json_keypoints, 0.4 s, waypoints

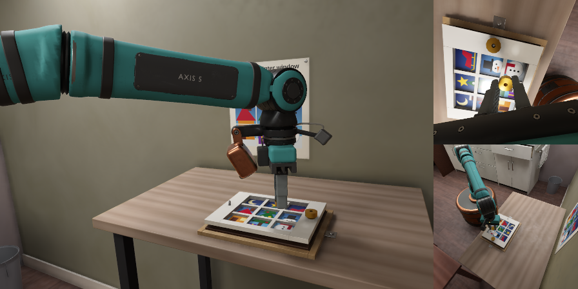R 699 -572 77, -1 0 -100, -94 -33 1, 23. Camera 93 -699 326, 90 39 -20, 39 -92 -6
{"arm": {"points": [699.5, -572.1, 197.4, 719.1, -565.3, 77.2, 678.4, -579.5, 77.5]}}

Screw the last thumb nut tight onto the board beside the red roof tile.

{"arm": {"points": [736.6, -479.9, 197.4, 749.5, -470.7, 77.3, 722.8, -490.5, 77.5]}}
